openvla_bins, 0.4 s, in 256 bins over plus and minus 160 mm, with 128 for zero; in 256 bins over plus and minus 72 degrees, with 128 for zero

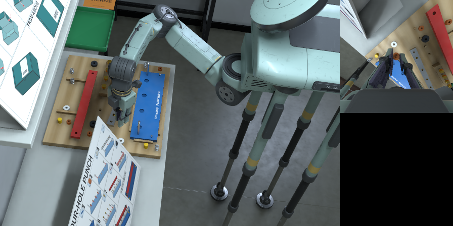R -172 19 1703, -10 64 77, -73 -57 38, 16. Base. Camera 2311, 10 -63 -77

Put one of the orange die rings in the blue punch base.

171 109 157 133 94 86 19 128 128 128
